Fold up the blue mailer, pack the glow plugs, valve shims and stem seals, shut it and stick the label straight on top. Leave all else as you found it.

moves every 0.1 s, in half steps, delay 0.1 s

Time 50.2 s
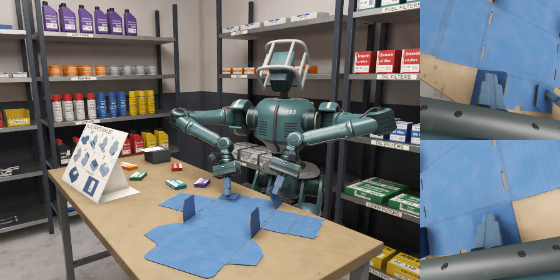C512 R521624566502581441417534544000e465557645 L560617545454583467415471544000e653551542

L480546509504500507500
L491532505
L496520502
hold
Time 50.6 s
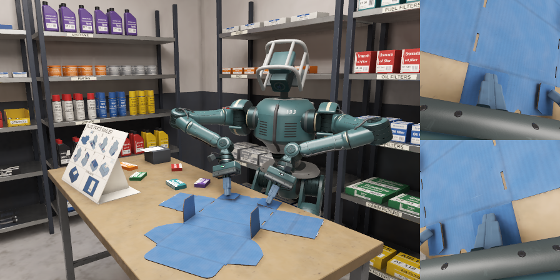C512 R521624566502581441417534544000e465557645 L556624547450581469417466544000e651557541

hold
hold
R495492503504498503536 L505492497500502496536e496482502
R486468508507498508500 L512468493497502490500
R471438514508500514500e500446516 L526438486494500485500
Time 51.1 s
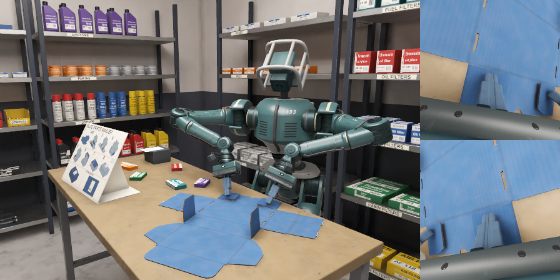C512 R520623566502582443416532544008e465554646 L557623546452582469416468544004e651553541

R465416519510500518500e498434526 L538418482490498482500
R462414526508502523500e503436526 L544414480485498481500
R465424528505502529500e504446520 L542424486478498480500
R484452525496502534500e511458496 L527450499471498484500
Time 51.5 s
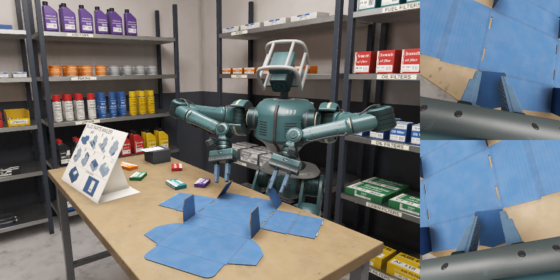C512 R513607571489584447413517546036e466542651 L565607543462584461413483546036e655541544

R508482519489502534500e517478468 L509480513467498490500
R516498512488502527500 L499496514470498496500
R515500506492502518500 L495500512478498498500
R508500502496502509500 L498502508490500499500
